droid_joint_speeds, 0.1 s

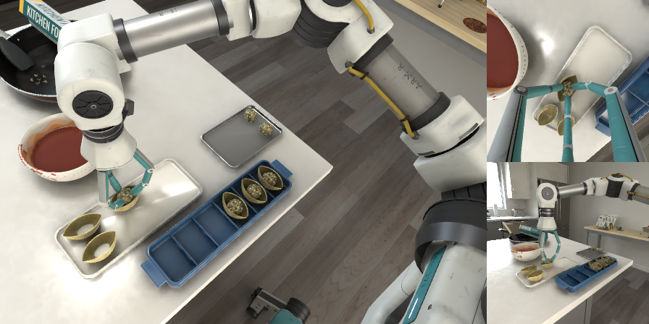R joints 116 6 -114 73 -63 77 61, 560 107 47, 0 0 -100, -100 2 0, 23, tips 0 -18 199, 16 8 199, -15 9 199. Torso joints 299. Base. Camera 235 261 656, 27 -51 -81, -77 -62 14

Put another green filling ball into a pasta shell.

[0.00, 0.00, 0.00, 0.00, 0.00, 0.00, 0.00, 0.87, 0.000, -0.021, 0.000, 0.011, 0.011, 0.000, -0.022, 0.001, -0.001, 0.000, 0.000, 0.000, 0.00]
